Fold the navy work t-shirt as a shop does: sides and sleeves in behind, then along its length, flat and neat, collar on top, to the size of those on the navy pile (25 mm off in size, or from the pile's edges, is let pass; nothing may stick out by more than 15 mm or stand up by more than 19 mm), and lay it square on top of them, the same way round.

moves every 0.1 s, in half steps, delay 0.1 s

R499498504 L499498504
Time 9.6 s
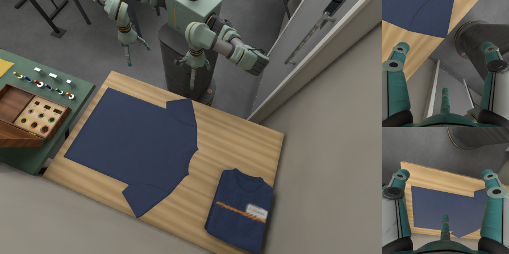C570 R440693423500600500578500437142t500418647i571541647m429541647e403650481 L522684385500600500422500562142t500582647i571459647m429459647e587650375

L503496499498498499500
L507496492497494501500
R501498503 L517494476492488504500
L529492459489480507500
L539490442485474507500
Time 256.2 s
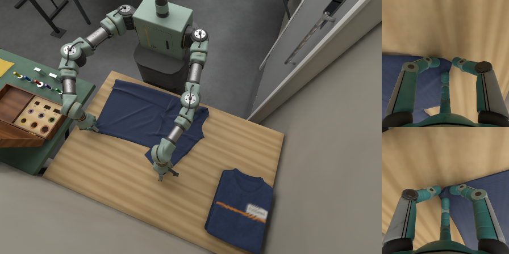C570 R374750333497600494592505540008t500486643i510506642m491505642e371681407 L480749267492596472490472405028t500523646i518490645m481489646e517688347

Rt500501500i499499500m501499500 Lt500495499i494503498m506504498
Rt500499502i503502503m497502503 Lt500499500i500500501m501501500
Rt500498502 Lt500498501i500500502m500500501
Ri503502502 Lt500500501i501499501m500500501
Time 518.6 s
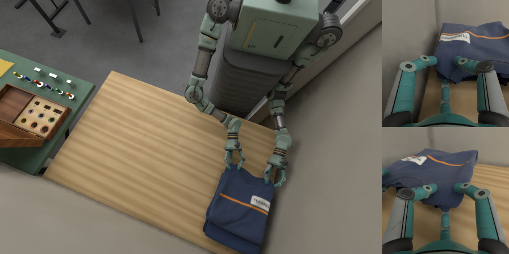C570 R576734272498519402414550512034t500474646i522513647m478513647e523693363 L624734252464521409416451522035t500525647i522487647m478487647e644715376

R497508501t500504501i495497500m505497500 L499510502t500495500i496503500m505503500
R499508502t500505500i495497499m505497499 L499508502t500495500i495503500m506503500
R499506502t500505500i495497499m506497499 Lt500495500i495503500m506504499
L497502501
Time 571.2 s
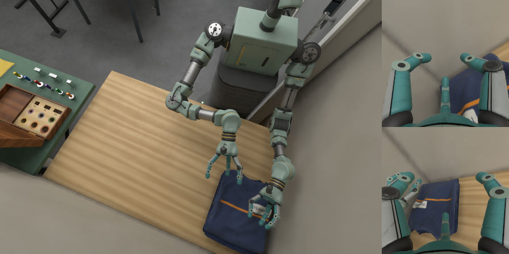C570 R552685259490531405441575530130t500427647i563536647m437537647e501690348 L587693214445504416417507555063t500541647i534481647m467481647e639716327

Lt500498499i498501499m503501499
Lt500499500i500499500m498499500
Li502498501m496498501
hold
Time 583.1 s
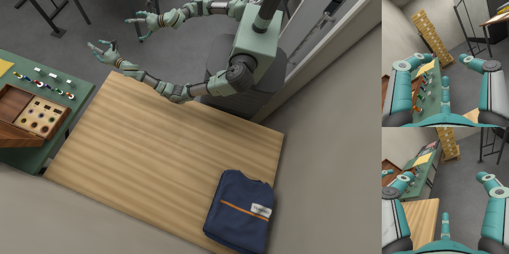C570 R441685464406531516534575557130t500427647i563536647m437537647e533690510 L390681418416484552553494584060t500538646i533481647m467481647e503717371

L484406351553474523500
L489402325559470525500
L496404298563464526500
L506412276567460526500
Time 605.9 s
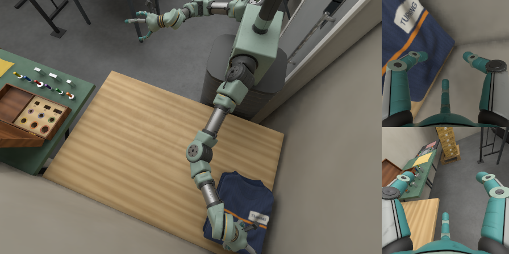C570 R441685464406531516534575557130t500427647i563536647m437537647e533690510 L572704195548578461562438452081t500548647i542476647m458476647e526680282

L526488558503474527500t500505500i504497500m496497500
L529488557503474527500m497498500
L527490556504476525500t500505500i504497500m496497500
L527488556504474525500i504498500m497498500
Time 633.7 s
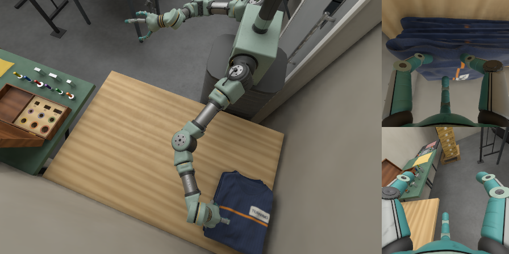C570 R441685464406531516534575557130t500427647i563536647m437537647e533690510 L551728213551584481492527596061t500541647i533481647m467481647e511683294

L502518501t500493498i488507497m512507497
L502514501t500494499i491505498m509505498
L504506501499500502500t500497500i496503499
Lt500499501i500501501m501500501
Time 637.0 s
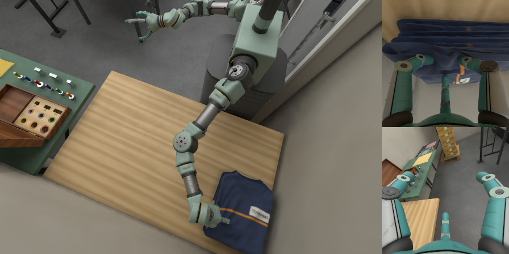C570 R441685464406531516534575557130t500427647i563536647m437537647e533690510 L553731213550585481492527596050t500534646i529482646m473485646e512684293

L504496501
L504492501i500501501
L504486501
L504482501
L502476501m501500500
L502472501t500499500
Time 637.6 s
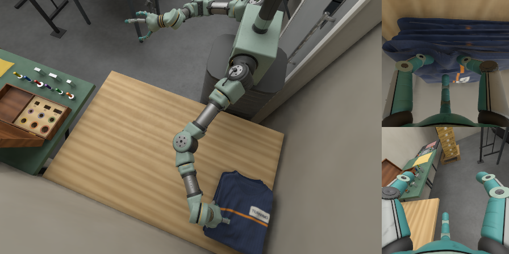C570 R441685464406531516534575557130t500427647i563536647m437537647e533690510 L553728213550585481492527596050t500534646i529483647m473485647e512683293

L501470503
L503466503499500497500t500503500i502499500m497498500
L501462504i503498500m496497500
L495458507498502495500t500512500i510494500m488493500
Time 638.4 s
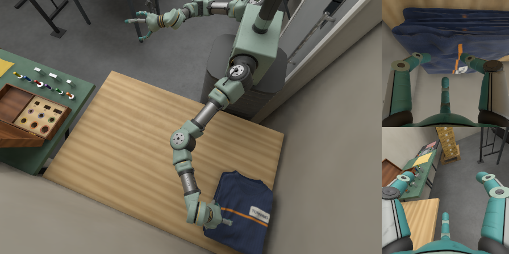C570 R441685464406531516534575557130t500427647i563536647m437537647e533690510 L551717214553582479494529596070t500543647i537479647m463479647e508680296

L464466532493504485500t500503500i503498500m496498500
L452472540491504482500t500510500i509495500m491495500
L444476546491504482500t500504500i504498500m497498500
L443484548493504483500t500511500i510494500m490494500
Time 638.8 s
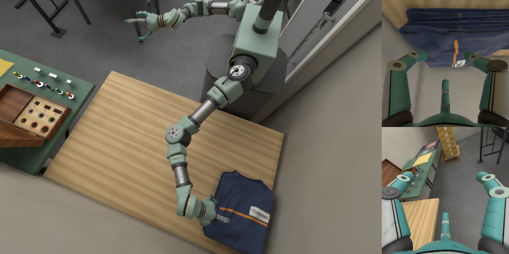C570 R441685464406531516534575557130t500427647i563536647m437537647e533690510 L544712219560576474499533594087t500552647i544474647m455474647e502683304

L446492545493504483500t500504500i504498500m497498500
L454502541493504483500t500511500i510494500m490495500
L459512539493502485500t500504500i504498500m496498500
L464522536494502487500t500511500i510494500m490494500
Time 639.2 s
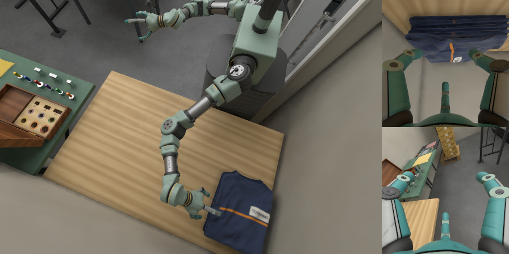C570 R441685464406531516534575557130t500427647i563536647m437537647e533690510 L535711226566568469505537593105t500561647i553470647m448470647e497688313

L467532535494502487500t500502500i502499500m498498500
L469542534496502488500t500510500i508495500m491495500
L472550533496502488500t500502499i502499499m498499499
L477552528495502490500t500509499i509495499m491495499
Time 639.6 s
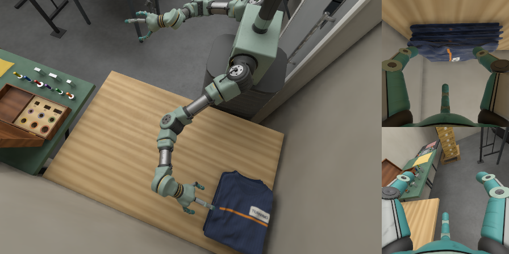C570 R441685464406531516534575557130t500427647i563536647m437537647e533690510 L529716232571562466509539592122t500569647i559466647m440466647e496694321

L484548522495502490500t500503500i503498499m498499499
L490536516t500511500i509495500m491495500
L494524511498502495500t500506501i507496500m493496500
Lt500506500
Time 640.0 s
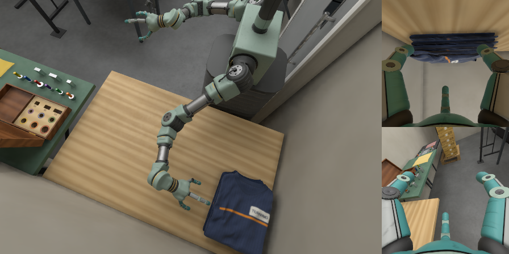C570 R441685464406531516534575557130t500427647i563536647m437537647e533690510 L526724235574557464512541590139t500578647i567461647m433462647e497700325

L501504503
Lt500502500
Lt500501500
hold
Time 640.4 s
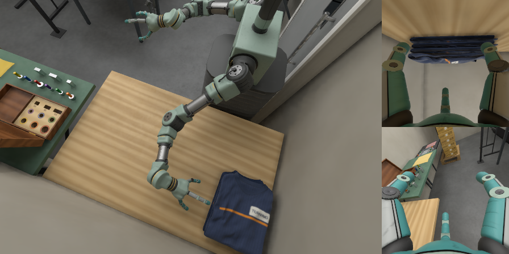C570 R441685464406531516534575557130t500427647i563536647m437537647e533690510 L526726236574557464513541590142t500582647i571459647m429459647e497700325

Lt500499500i499500500m501501500
L504492499501498503500t500497501i496502502m504502502
L507488498502498505500t500493502i491505503m509505503
L513476492503494510500t500495500i496502500m504502500
L520466486505492517500t500496499i498501499
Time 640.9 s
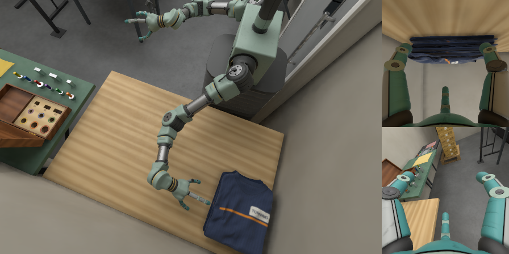C570 R441685464406531516534575557130t500427647i563536647m437537647e533690510 L527724235573559466510540591134t500576648i564463648m436463648e497699324

L528452476507486522500t500495499i501500498m500500498
L533446471510484527500t500497499i498501499m502501499
L538446469511482529500t500490499i491505499m509505499
L539452467510482531500t500499501i496502501m504502501
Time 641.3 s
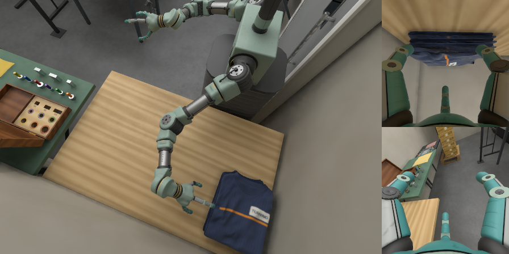C570 R441685464406531516534575557130t500427647i563536647m437537647e533690510 L531717231567570474498536593127t500571647i562464647m438464647e496687315

L541460468510482531500t500495502i492505502m508505502
L542468466510482531500t500497500i497502500m504502500
L543478466508482530500t500492499i493505499m508505499
L543486466506480532500t500492498i494503498m506504498
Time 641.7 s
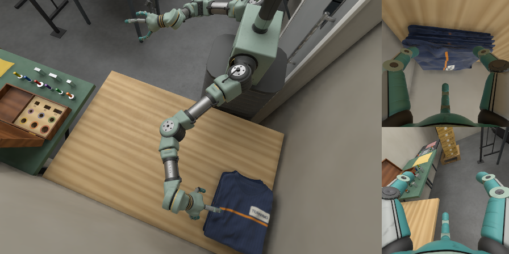C570 R441685464406531516534575557130t500427647i563536647m437537647e533690510 L538712225554583487480528594108t500563647i554469647m447470647e500674303

L543492466504480531500t500492499i492504499m507504499
L542496466502478530500t500493500i497502500m504502500
L544498465500478530500t500493500i496503500m505502500
L544500465500478532500t500504500m503502500
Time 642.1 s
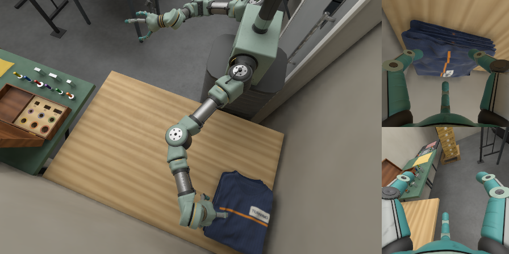C570 R441685464406531516534575557130t500427647i563536647m437537647e533690510 L544712219540592494464522591094t500555647i548472647m453473647e508665292

L546504465500478532500t500500501i492505500m508505500
L544508465500478532500t500498500i496502500m503502500
L545514463500478530500i496502500m503502500
L545518463500478530500t500496500i497501500m501501500
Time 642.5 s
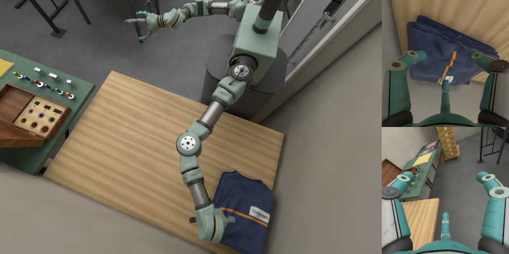C570 R441685464406531516534575557130t500427647i563536647m437537647e533690510 L550714213525597498451515586086t500554647i544475647m457475647e519659283

L544522465500480530500t500496500m502501500
L543524468501482528500t500496500i497501500
L534522476500486523500t500496500
L526516481499490516500t500499500i498501500m502501500
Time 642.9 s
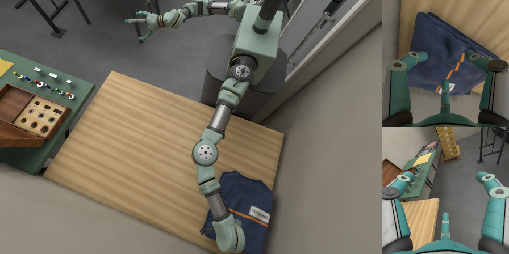C570 R441685464406531516534575557130t500427647i563536647m437537647e533690510 L556718207510600501440505580080t500550647i541476647m459476647e532657275

L514508490499494510500t500495499i494504499m507504499
L508502496499496504500t500497500i500501500m501500500
Lt500495499i495503499m505503499
Lt500500501i503498500m497498500
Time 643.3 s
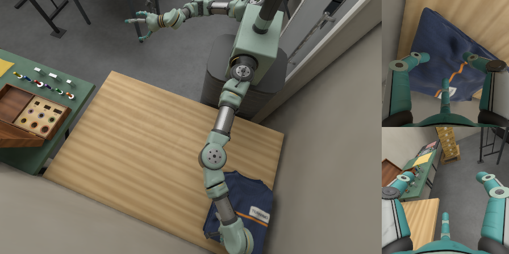C570 R441685464406531516534575557130t500427647i563536647m437537647e533690510 L557720206506600501437503578073t500546646i538478646m462478646e536657273

Lt500501500
hold
hold
L502500501
L502504501m499500500
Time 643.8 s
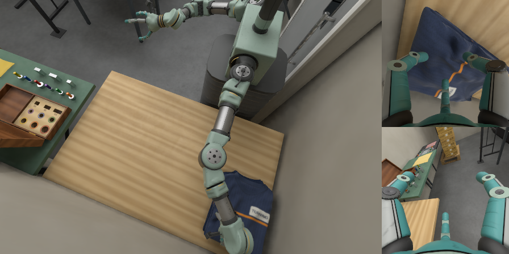C570 R441685464406531516534575557130t500427647i563536647m437537647e533690510 L557720206506600501437503578077t500547646i540477646m460477646e536657273

L502510501
L503514499t500501500i501499500m499499500
L503520499
L503524499t500502500i502499500m498499500
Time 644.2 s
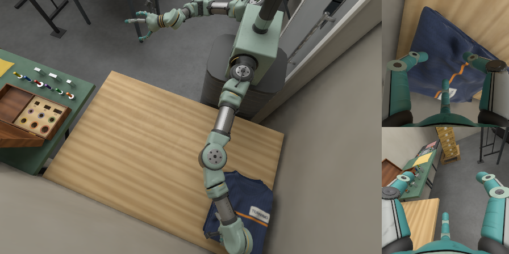C570 R441685464406531516534575557130t500427647i563536647m437537647e533690510 L557722206506600501437503578078t500547646i541476646m459476646e537657273

L502528501
L502528501t500502500
L502528501
L502526501i501499500m499499500
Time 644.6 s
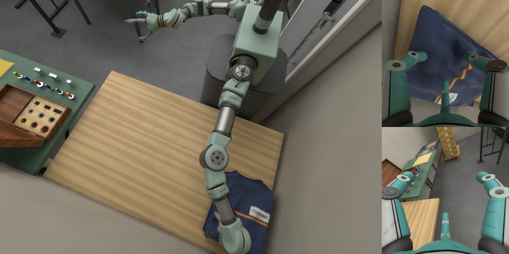C570 R441685464406531516534575557130t500427647i563536647m437537647e533690510 L557727205506600501437503578081t500549646i542476646m458476646e538658272

L504524501
L504522501
L503516503
L501512503i501500501
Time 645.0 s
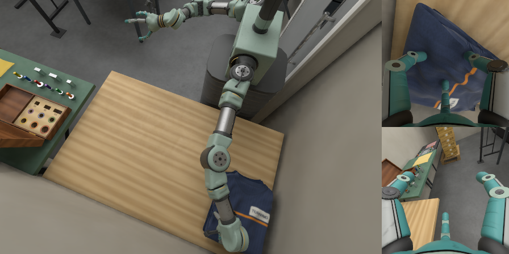C570 R441685464406531516534575557130t500427647i563536647m437537647e533690510 L558731205506600501437503578082t500549646i542475646m457475646e539659272

Li502500501
Li502501501
Lt500501501
hold
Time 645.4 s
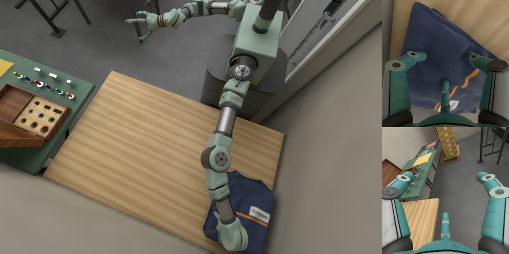C570 R441685464406531516534575557130t500427647i563536647m437537647e533690510 L558732205506600500437503578083t500550647i542475647m457475646e540659272

hold
L501500503
L501498503
L501492503i502500501
L501484503t500500499
L501474503i503500500
L501464504i502500500
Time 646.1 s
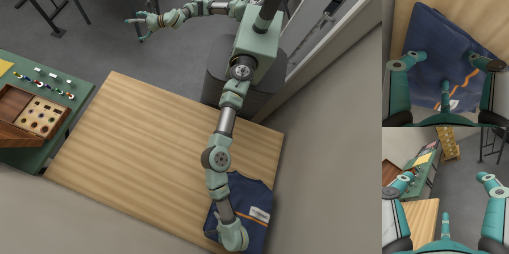C570 R441685464406531516534575557130t500427647i563536647m437537647e533690510 L558731205506600500437503578083t500550647i543475647m457475646e539659272

L502458505t500501500i503499500m498499501
L504454506i500499499
L505454504t500502500
L505456504t500501500m499500500
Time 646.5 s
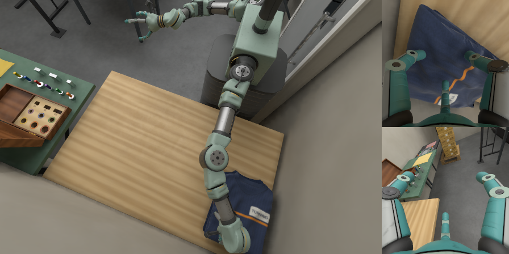C570 R441685464406531516534575557130t500427647i563536647m437537647e533690510 L558725205506600500437503578087t500551646i545475647m456474647e537658273

L504462506i500499500
L504470506
L502480505
L503488503
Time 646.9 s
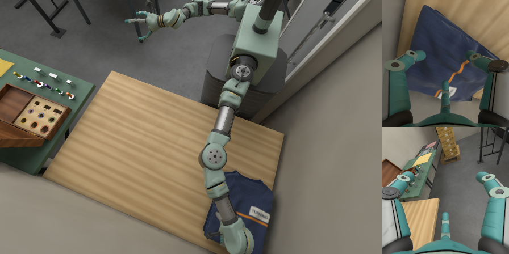C570 R441685464406531516534575557130t500427647i563536647m437537647e533690510 L558719206506600500437503578087t500552646i545474646m455474647e536657273

hold
hold
L504496501
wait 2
L501492504501502498500t500501500i501500500m499499500
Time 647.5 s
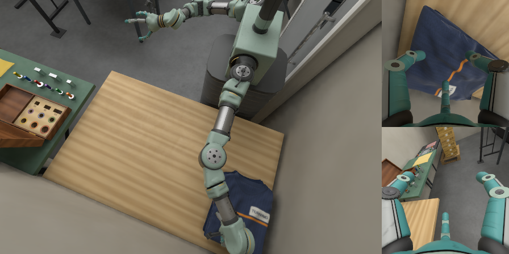C570 R441685464406531516534575557130t500427647i563536647m437537647e533690510 L558718206506600501437503578087t500552646i545474646m455474647e536657273

L498488506499504496500t500503500i502499500m498498500
L490482511501508492500
L484476516500510487500t500504500i503498500m497498500
L476470521500514481500t500503500i503498500m497498500
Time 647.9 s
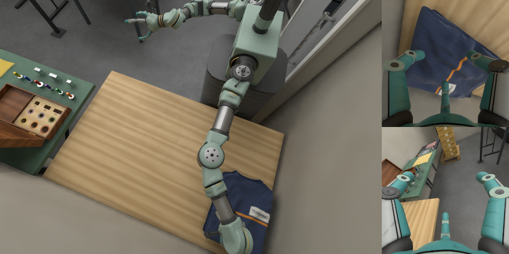C570 R441685464406531516534575557130t500427647i563536647m437537647e533690510 L557716207510600501440505580092t500554646i547473646m453473647e533657275

L472468526499518478500t500503500i504498500m497498500
L466470531500520477500t500504500i504498500m496498500
L464474532500520475500
L464478532500518475500t500505500i504497500m495498500
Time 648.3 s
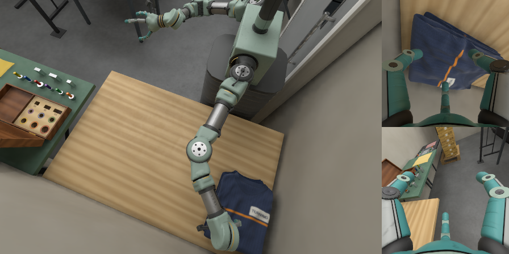C570 R441685464406531516534575557130t500427647i563536647m437537647e533690510 L551712212523597498450513586101t500559646i551471647m449471647e522658281

L461482533500518475500t500503500i503498500m497499500e437528546
L460486535500520475500t500505500i505497500m495497500e441538547
L458488536500520475500t500502500i502499500m498499500e442540550
L458490536500520475500t500506500i505497500m495497500e446536553
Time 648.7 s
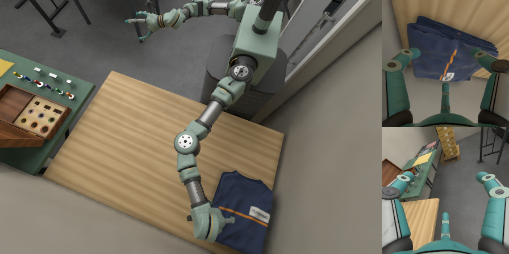C570 R441685464406531516534575557130t500427647i563536647m437537647e533690510 L544709218538592494465520591111t500564647i555468647m445468647e511663288

L457496538500518477500t500502500i502499500m498499500
L455498539496518475500t500506500i506497500m495497500
L454502541494516475500t500502500i502499500m498499500
L450508540492516474500t500506500i505497500m495497500
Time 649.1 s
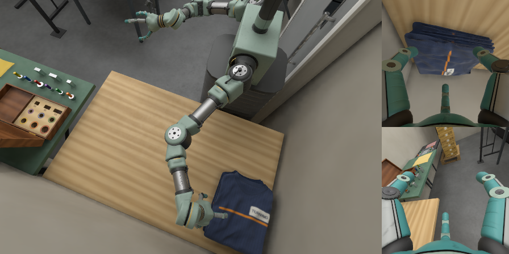C570 R441685464406531516534575557130t500427647i563536647m437537647e533690510 L537709223549587489476526594121t500568647i559466647m441466647e503670298

L449514542492514474500t500502500i502499500m498498500
L447520543492514474500t500506500i505497500m495497499
L444526546492514474500t500502500i503499500m497498499
L441532547492516474500t500506500i505497500m494497500
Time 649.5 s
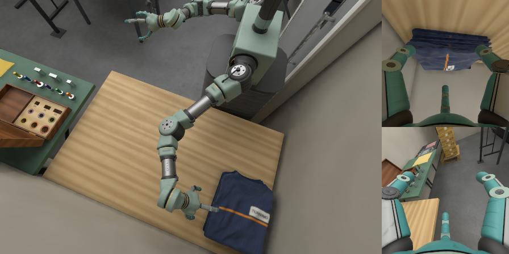C570 R441685464406531516534575557130t500427647i563536647m437537647e533690510 L528712230560578480488533594131t500574647i563463647m437464647e496680310

L439536547492516474500t500502500i502499500m497499500
L439540549492516474500t500505500i505497500m495497500
L439544549492514474500t500502500i502499500m498499500
L441544547491514476500t500505500i504498500m496498500
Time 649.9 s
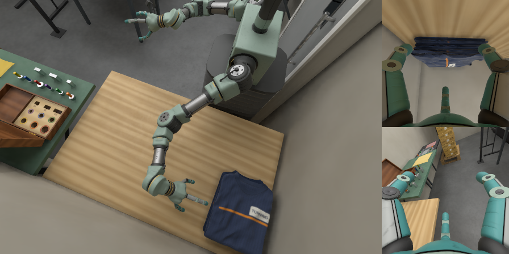C570 R441685464406531516534575557130t500427647i563536647m437537647e533690510 L516720238570565470504539592142t500579647i568461647m431460647e493690322

L449542542493512478500t500503500m498499500
L464530532495508485500t500503500i502498500m498499500
L475520523497506490500i501499500
hold
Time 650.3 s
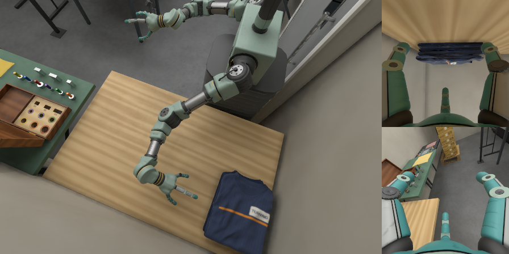C570 R441685464406531516534575557130t500427647i563536647m437537647e533690510 L510725243573558464512541591142t500582646i571459647m429459646e493695329

L495502507499502497500
L501498503
hold
hold
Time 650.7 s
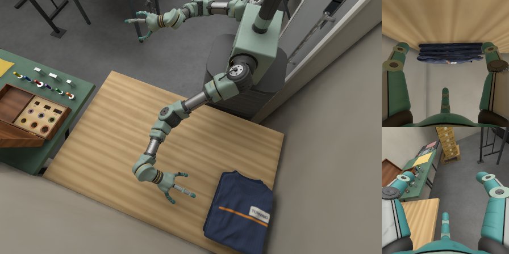C570 R441685464406531516534575557130t500427647i563536647m437537647e533690510 L509725243574557463513541590142t500582646i571459647m429459646e493696330

hold
hold
hold
hold
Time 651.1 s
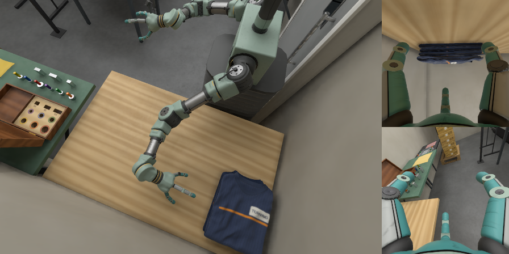C570 R441685464406531516534575557130t500427647i563536647m437537647e533690510 L509725243574557463513541590142t500582646i571459647m429459646e493696330

hold
hold
hold
hold
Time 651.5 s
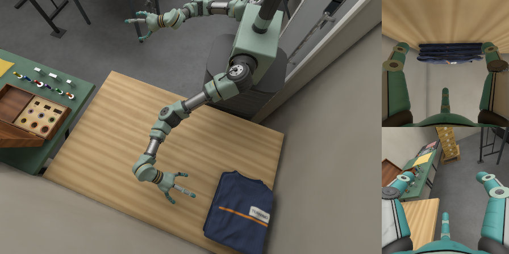C570 R441685464406531516534575557130t500427647i563536647m437537647e533690510 L509725243574557463513541590142t500582646i571459647m429459646e493696330

done
